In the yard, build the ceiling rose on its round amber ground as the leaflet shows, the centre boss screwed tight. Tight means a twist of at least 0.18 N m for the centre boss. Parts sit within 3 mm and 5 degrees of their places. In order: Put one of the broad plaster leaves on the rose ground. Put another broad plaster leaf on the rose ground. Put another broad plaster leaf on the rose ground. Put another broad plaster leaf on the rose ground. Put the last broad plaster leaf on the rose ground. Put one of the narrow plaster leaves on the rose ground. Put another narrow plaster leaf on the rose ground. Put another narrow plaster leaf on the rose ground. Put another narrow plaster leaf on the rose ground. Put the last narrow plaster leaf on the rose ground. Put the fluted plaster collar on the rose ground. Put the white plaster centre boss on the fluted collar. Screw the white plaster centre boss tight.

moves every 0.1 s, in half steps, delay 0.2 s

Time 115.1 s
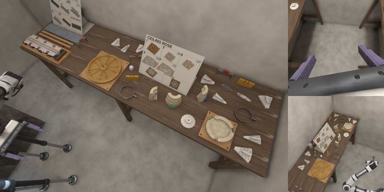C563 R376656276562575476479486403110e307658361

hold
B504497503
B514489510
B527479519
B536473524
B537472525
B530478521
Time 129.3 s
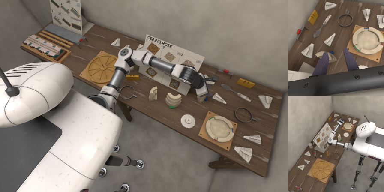C563 R586688348566575501501500400039e472661394

R570540415501524498500
R565540411498524499500
R562540409498524499500
R558540405498522499500
R554538403498522499500
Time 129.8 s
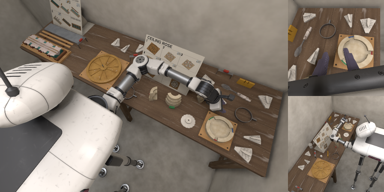C563 R604699326565575487480500402039e492667383

R553538402500522500500
R549538401501520498500
R547538399500520497500
R546540401498518499500
R546544404500518500500
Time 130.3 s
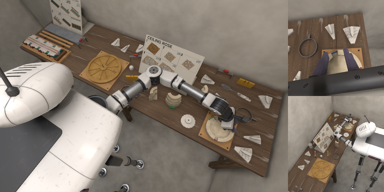C563 R618709301562575475462500407039e508672367

R546550407500516500500
R547556415498514499500
R540556437498510499500
R530548460
R517528482
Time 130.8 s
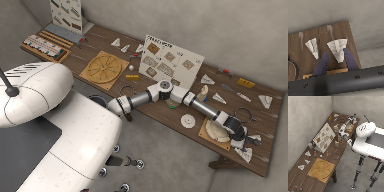C563 R629722279557575467450500413039e520679347

R505510494
hold
R500500500
R503504500
R517518495
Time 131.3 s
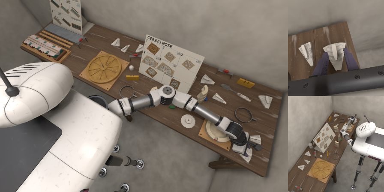C563 R631725276558575467450500413039e521681344

R529534492
R533544491
R529542492
R518534497501498498500
R510524497
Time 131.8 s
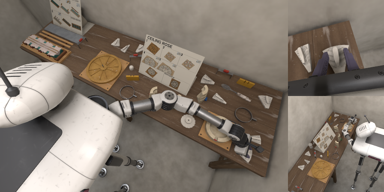C563 R637734275557575466450500414039e523684335

R504512498
hold
R500500503
R499500502500500500461
hold
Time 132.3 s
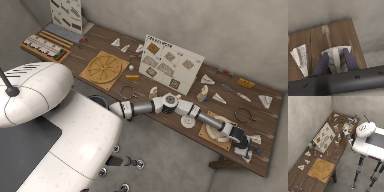C563 R639737274558575468451501413039e524686333

R500500500
hold
hold
hold
hold
